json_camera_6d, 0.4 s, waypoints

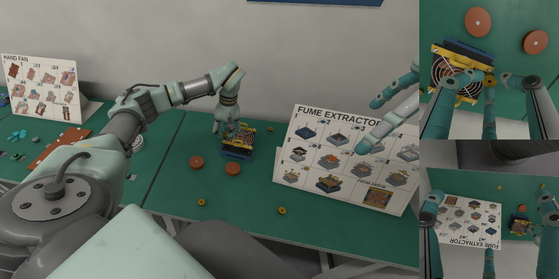R 305 -11 302, 0 69 72, -79 -45 43, 142, tips 0 -82 147, 71 41 147, -71 41 147. L 60 -23 735, 0 69 72, -82 42 -40, 20, tips 0 18 146, 15 -8 146, -16 -9 146. Base. Head 38 46. Camera 645, 0 -69 -72
{"right": {"position": [0.305, -0.011, 0.302], "rotation": [-0.618, 0.568, -0.544, -0.786, -0.446, 0.428], "gripper": 0.142, "thumb": [0.000, -0.082, 0.147], "index": [0.071, 0.041, 0.147], "middle": [-0.071, 0.041, 0.147]}, "left": {"position": [0.060, -0.023, 0.735], "rotation": [0.577, 0.590, -0.564, -0.817, 0.416, -0.400], "gripper": 0.020, "thumb": [0.000, 0.018, 0.146], "index": [0.015, -0.008, 0.146], "middle": [-0.016, -0.009, 0.146]}, "base": [0.000, 0.000, 0.000], "head": [0.663, 0.804]}

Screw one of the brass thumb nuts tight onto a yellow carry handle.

{"right": {"position": [0.305, -0.011, 0.302], "rotation": [-0.618, 0.567, -0.545, -0.786, -0.446, 0.427], "gripper": 0.142, "thumb": [0.000, -0.082, 0.147], "index": [0.071, 0.041, 0.147], "middle": [-0.071, 0.041, 0.147]}, "left": {"position": [0.060, -0.012, 0.746], "rotation": [0.694, 0.520, -0.498, -0.720, 0.499, -0.483], "gripper": 0.005, "thumb": [0.000, 0.013, 0.144], "index": [0.008, -0.004, 0.143], "middle": [-0.009, -0.005, 0.143]}, "base": [0.000, 0.000, 0.000], "head": [0.663, 0.804]}
